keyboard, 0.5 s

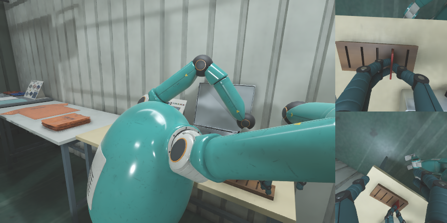R 364 358 478, -1 100 0, -99 -1 -11, 96, tips 0 -57 146, 12 56 147, -12 56 147. L 330 454 708, 0 100 0, -83 0 56, 0, tips 0 9 145, 12 -6 146, -12 -7 146. Base. Camera 511, 0 25 97, 100 -1 0

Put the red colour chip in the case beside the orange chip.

L> d6 r71 w25 e7
